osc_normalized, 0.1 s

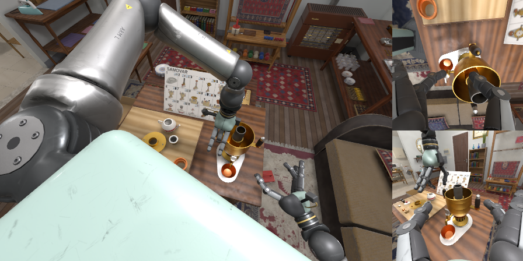R 409 -95 310, 58 81 -9, 82 -58 1, 103, tips 0 -61 145, 23 102 130, 0 60 147, -23 102 129. L 462 146 281, 0 0 -100, 98 19 0, 44, tips 0 32 145, 23 -101 131, 0 -30 146, -23 -100 131. Base. Head 35 58. Camera 107 36 872, 43 31 -85, 57 -82 0

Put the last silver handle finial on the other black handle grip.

[0.000, 0.000, 0.000, 0.000, 0.000, 0.000, -0.65, 0.000, 0.000, 0.000, 0.000, 0.000, 0.000, 0.000, 0.000, 0.000, 0.000, 0.000, 0.000, -0.088, 0.132, -0.062, 0.001, -0.003, -0.067, 0.30, 0.000, 0.000, 0.000, 0.000, 0.000, 0.000, 0.000, 0.000, 0.000, 0.000, 0.000, 0.000, 0.000, 0.000, 0.000, 0.000, 0.000]
